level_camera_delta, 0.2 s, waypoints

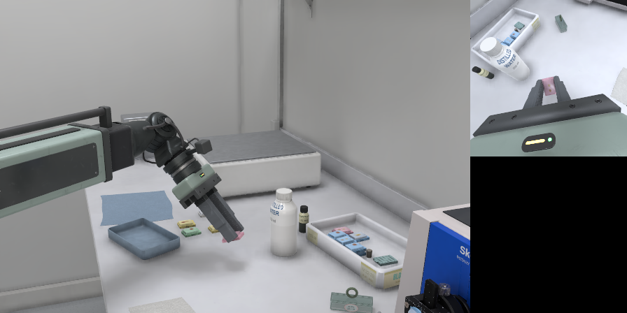R -11 457 1015, 60 76 -23, -35 0 -94, 27. Camera 532, 0 28 96, 100 1 0

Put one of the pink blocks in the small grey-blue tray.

R448506518501517504496
